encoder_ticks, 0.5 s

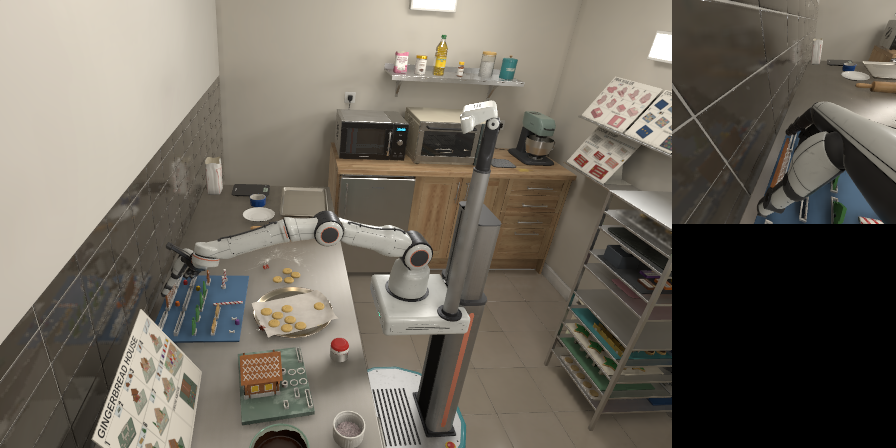R joints -7 65 41 -70 66 116, 967 -50 106, 59 -1 -81, -2 -100 0, 90, tips 21 -10 177, 21 141 179, 9 62 105, -14 57 94, -30 56 85. Torso joints 581. Base. Camera 558 1387 1100, -12 -88 -46, -99 11 6
1972,2793,2510,1247,2803,3363,90,21,-10,177,21,141,179,9,62,105,-14,57,94,-30,56,85,581,0,0,2048

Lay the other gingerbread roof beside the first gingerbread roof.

1973,2818,2517,1237,2779,3401,90,21,-9,177,21,143,178,9,62,105,-14,57,94,-30,56,85,581,0,0,2048
